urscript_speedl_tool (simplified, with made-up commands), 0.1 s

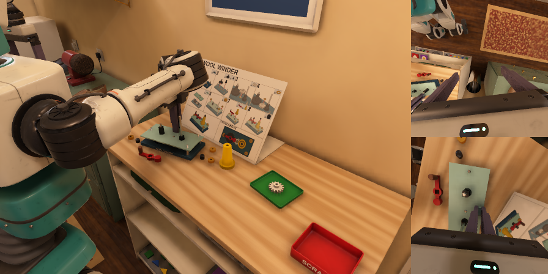R -131 555 925, 0 100 0, 48 0 88, 9. L -630 321 949, 0 100 0, -89 0 46, 128. Base. Camera 1454, -2 54 84, 100 3 0

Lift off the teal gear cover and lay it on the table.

right: speedl(in_tool([-0.005, 0.007, -0.062, 0.00, 0.00, 0.00]), a=5)
right: rq_move(255)
left: speedl(in_tool([0.000, 0.000, 0.000, 0.00, 0.00, 0.00]), a=5)
left: rq_move(0)
set_base([0.000, 0.000, 0.00])
